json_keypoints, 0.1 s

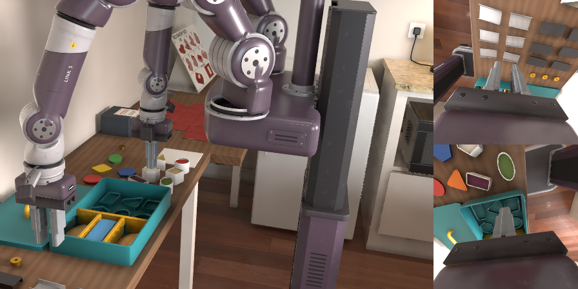R 307 -13 123, 0 -1 -100, -100 4 0, 0. L 360 424 147, -1 0 -100, 100 -1 -1, 24. Base. Camera -76 1163 669, 16 -92 -37, -98 -20 6
{"right": {"points": [307.0, -12.7, 242.8, 316.8, -13.7, 122.8, 296.8, -13.0, 122.9]}, "left": {"points": [361.1, 423.7, 267.1, 382.2, 423.7, 147.0, 338.3, 424.2, 147.3]}, "base": [0.0, 0.0, 0.000]}

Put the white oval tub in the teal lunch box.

{"right": {"points": [301.6, -33.3, 236.1, 331.2, -34.2, 116.1, 271.2, -34.1, 116.2]}, "left": {"points": [361.4, 424.2, 266.9, 382.4, 424.2, 146.7, 338.5, 424.7, 147.1]}, "base": [0.1, 0.2, 0.000]}
